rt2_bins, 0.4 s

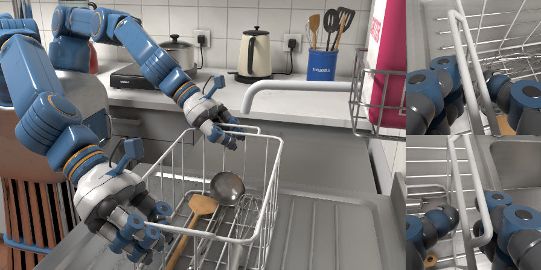R 663 -668 143, 79 -27 -55, -22 -96 14, 12, tips 0 -24 116, 15 10 120, -15 10 120. L 684 -295 141, 78 -26 -57, -21 -97 15, 6, tips 0 15 117, 15 -14 121, -15 -14 121. Camera 851 -1075 464, -25 89 -37, 96 28 0

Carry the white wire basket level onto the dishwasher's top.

0 128 128 128 128 128 128 255 128 145 118 128 116 119 128 116 118 128 128 128 128 128 128 255 128 118 121 128 136 122 128 136 122
